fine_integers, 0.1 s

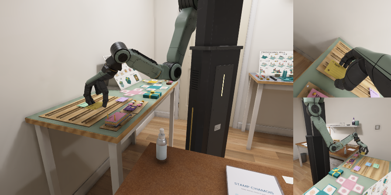R 59 562 85, 0 1 -100, 78 63 1, 51, tips 19 19 149, 31 90 150, 8 90 150, -13 51 67. Base. Camera -705 721 342, 84 -46 -30, -49 -87 -1
5949,56171,8533,-13532,-28284,-138,5147,1944,1939,14852,3089,8984,14993,819,9008,14980,-1337,5132,6742,0,0,0

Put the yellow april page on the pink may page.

1859,52689,8719,-13526,-28298,45,3647,2006,2951,14790,2980,8539,14977,800,8464,14868,-1332,5050,6793,4,-1,-4
